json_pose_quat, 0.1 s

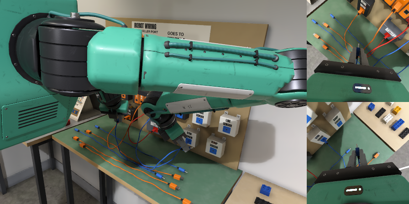R 472 -270 970, 47 -32 -82, -57 -82 -1, 11. L 474 70 968, 49 31 -81, 53 -85 0, 11. Base. Camera -146 -589 1385, 75 57 -35, 62 -79 5
{"right": {"position": [0.472, -0.270, 0.970], "rotation": [0.085, 0.910, -0.288, 0.285], "gripper": 0.011}, "left": {"position": [0.474, 0.070, 0.968], "rotation": [0.085, -0.914, -0.265, -0.295], "gripper": 0.011}, "base": [0.000, 0.000, 0.000]}

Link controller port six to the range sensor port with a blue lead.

{"right": {"position": [0.489, -0.258, 0.992], "rotation": [0.061, 0.930, -0.214, 0.292], "gripper": 0.000}, "left": {"position": [0.490, 0.032, 0.991], "rotation": [0.061, -0.932, -0.197, -0.299], "gripper": 0.000}}
